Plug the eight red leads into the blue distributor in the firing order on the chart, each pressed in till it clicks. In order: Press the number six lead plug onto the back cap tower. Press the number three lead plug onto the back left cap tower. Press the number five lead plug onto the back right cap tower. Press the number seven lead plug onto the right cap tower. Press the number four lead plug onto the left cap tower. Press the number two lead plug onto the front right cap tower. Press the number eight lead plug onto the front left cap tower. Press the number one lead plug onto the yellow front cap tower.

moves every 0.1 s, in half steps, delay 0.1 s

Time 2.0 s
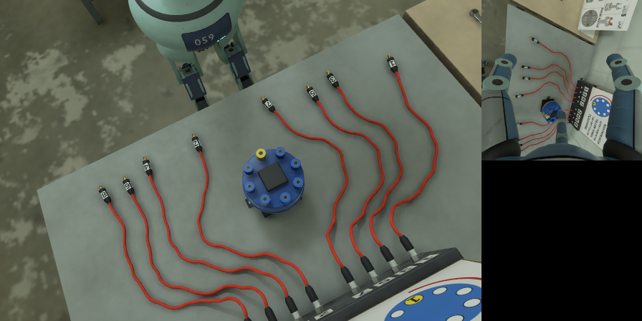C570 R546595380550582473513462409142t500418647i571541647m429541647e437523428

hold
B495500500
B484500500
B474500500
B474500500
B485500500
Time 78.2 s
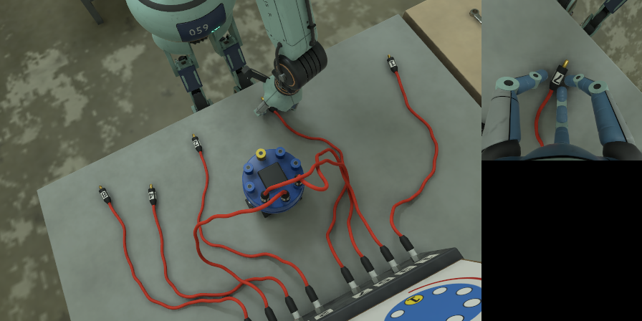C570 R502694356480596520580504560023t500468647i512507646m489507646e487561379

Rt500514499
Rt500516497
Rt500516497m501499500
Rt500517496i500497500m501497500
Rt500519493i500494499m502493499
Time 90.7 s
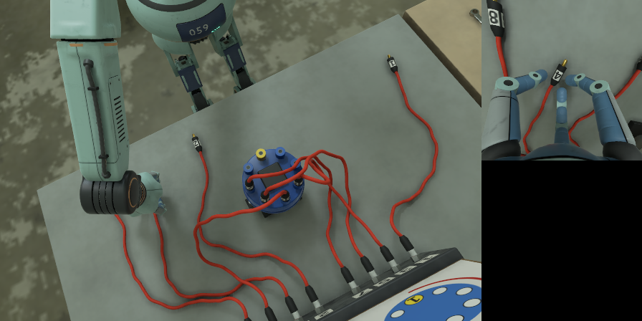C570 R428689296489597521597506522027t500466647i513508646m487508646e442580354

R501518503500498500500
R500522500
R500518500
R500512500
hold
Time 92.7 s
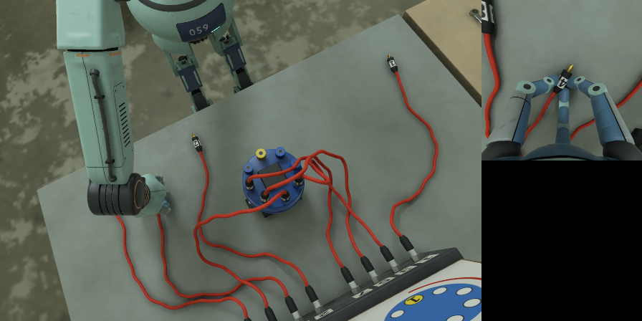C570 R428694296489597521597506524014t500486648i509512648m488512647e442583353

Rt500521490i501486495m502484499
Rt500523489i500485495m503483498
Rt500525486i498484494m505482495
Rt500526484i496483493m506482492
R499506502
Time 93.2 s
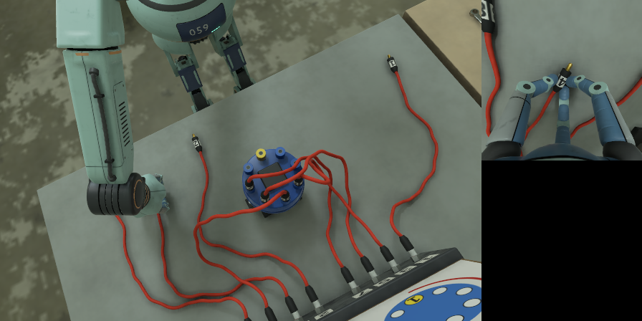C570 R428693296490597520597505524014t500484649i511510647m490511649e442582353

hold
hold
hold
hold
R503484499498500499500
R507464494494498499500
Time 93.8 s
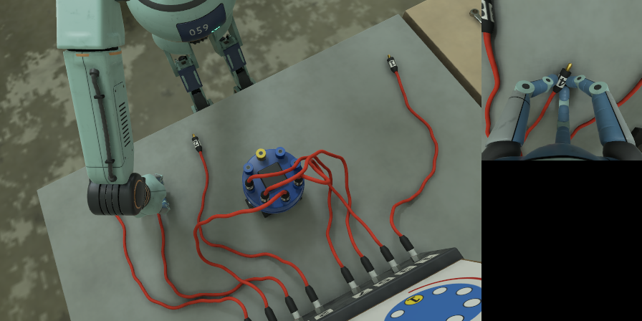C570 R428693296490597520597505524014t500485648i511510647m490511648e442583353

R518442493487496501500
R529426493478496501500
R543420497468494499500
R552422501461492499500
R558430507458492497500
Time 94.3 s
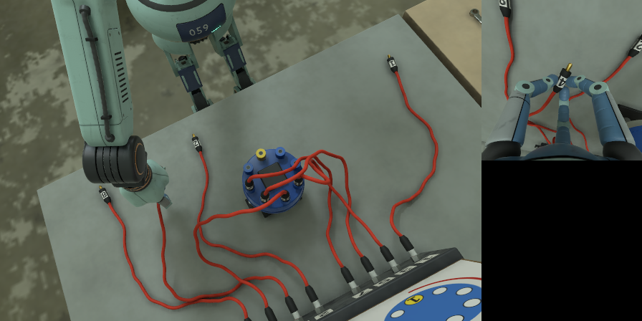C570 R436676294490599499596510526014t500485648i511510647m490511648e446565362

R561438511457492494500
R564446512457492493500
R565452515457492493500
R568458518458490491500
R572462520460488487500
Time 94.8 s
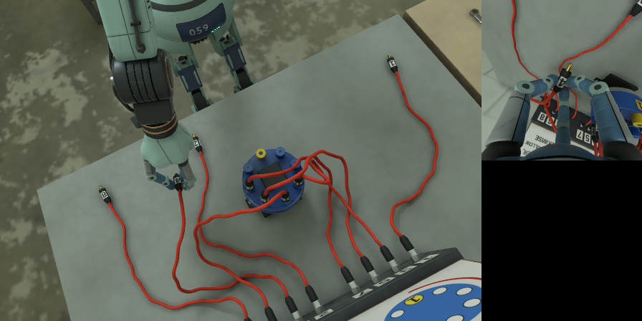C570 R454660297497591458594516529014t500485648i511510647m490511648e452543382

R574466521459488484500
R577470524459488484500
R585474526460486483500
R585476526461486479500
R585482526464486478500t500512496i499495500m500493498
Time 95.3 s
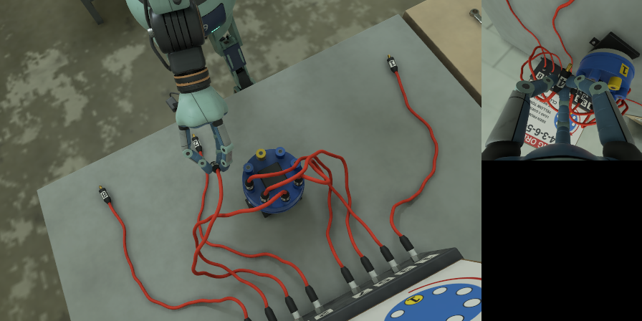C570 R476651303516568428593514534014t500485648i511510646m490511648e457536393

R587486524465484476500t500518494i498491500m499489497
R591492522465482474500i498488500m500485495
R591498517468482473500t500521491i498484499m503484494
R580504511471484477500t500525486i496483496m506482492
R570508504475488478500t500528483i495483493m508481491
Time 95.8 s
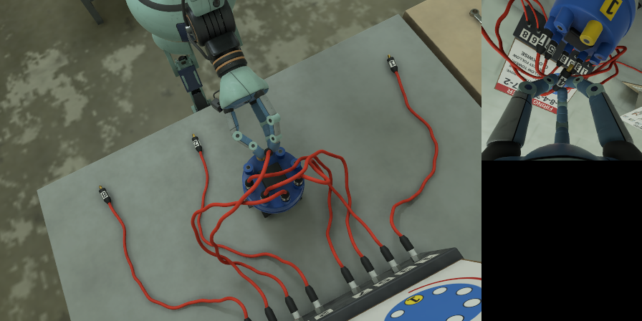C570 R501647309540537416590504544014t500485650i510510649m487508647e465541388

R554510495479490482500
R536512492486494487500
R518508493492496492500t500512494i502494497m505498499
Rt500519491i506491498m508497499
Rt500525486i508489498m510495498
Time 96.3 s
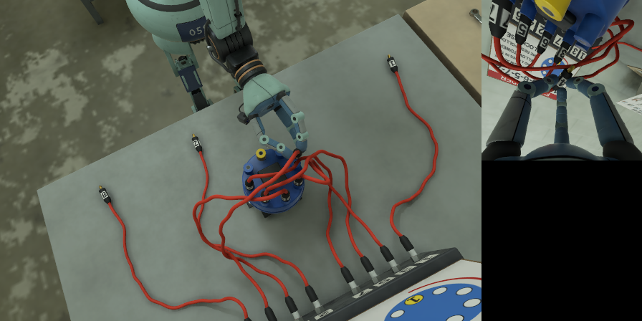C570 R512649308548520415587499549015t500485649i509512648m487509648e473552379

Rt500526484i504487497m510492496
R500500500t500515489i500489496m506494496
Rt500497502i496501499m501496498
Rt500492505i496505501m499496498
Rt500491506i496506502m499497499
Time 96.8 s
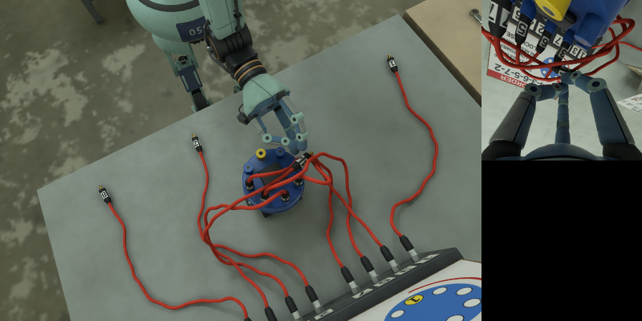C570 R512649308549520415587500550003t500502640i514500645m491508648e473552378

Ri497504501
Rt500493503i497502500
R498496504503502499500t500484502i508507500m491505500
R495488511505502498500t500481501i510507500m489506500
R494484513513504495500i510506500
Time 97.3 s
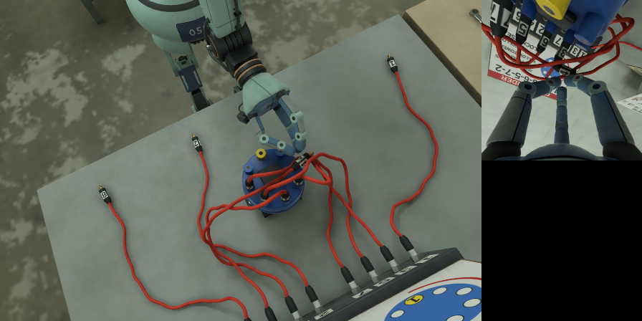C570 R511648308548521415587499549014t500487646i514508647m486508647e473552379

R497486507524506491500t500492500
R501488503532510486500
R502490501538514483500
R503490499538516483500
R503490497538518483500
